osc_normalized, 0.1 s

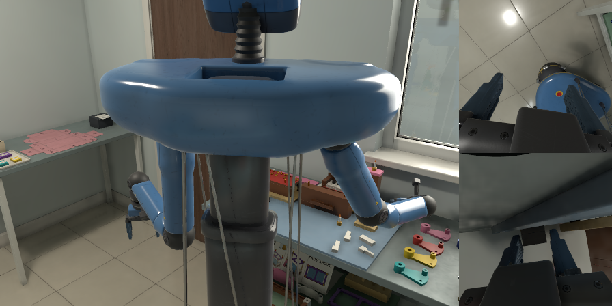R 624 -551 763, 88 16 -45, -18 98 0, 42. L 310 440 718, 0 0 -100, 30 -95 0, 94. Base. Camera -916 -124 1563, 92 17 -37, 17 -98 -1

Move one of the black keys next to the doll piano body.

[0.001, 0.000, -0.005, 0.000, 0.000, 0.000, 0.48, 0.000, 0.000, 0.000, 0.000, 0.000, 0.000, -1.00, 0.000, 0.000, 0.000]
